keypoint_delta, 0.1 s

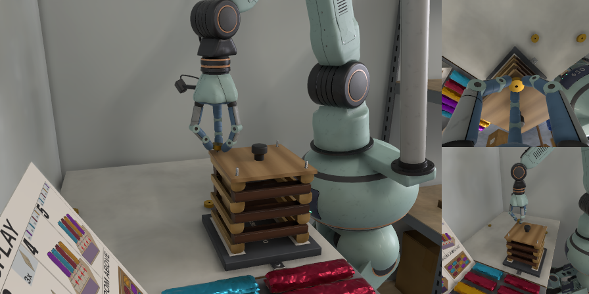R -11 245 788, 0 100 1, 88 -1 48, 22, tips 0 -16 145, 14 13 147, -19 10 148. Base. Camera 444, 0 31 95, 100 0 0

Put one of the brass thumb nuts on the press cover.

R500502500513500507487501493t500506497i487491493m511496496 B500500500
